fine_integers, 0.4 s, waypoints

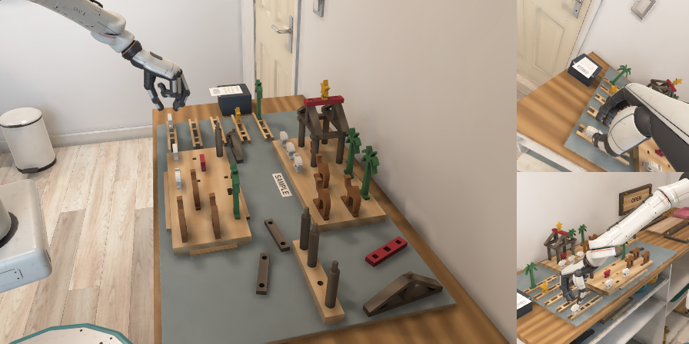R 603 412 102, 0 0 -100, 96 -28 0, 27, tips 21 42 177, 34 91 178, 9 91 178, -14 57 94, -30 56 84. Base. Camera 280 -807 630, 40 74 -54, 88 -48 -1
60309,41197,10233,25129,18833,-70,2746,2105,4228,17657,3352,9114,17802,882,9095,17795,-1409,5750,9383,-3009,5559,8409,0,0,0

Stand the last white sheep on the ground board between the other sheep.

60243,41069,8338,25067,18959,-12,2738,2117,4258,17658,3350,9119,17800,878,9019,17793,-1415,5758,9376,-2964,5551,8414,1,0,1
